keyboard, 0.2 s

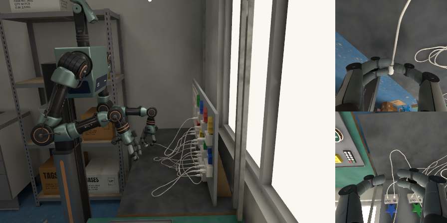R -158 520 1059, 37 93 -1, 0 0 100, 22, tips 0 -20 129, 12 19 131, -12 19 131. L -159 673 1548, -17 97 -17, 78 2 -63, 5, tips 0 12 129, 12 -7 130, -12 -11 131. Base. Camera 740, -1 27 96, 100 3 0

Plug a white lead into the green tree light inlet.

L> d18 r22 w15 i4 e14 l1 x5 thumb 0 -2 -1 index 0 2 -1 middle 0 2 -1
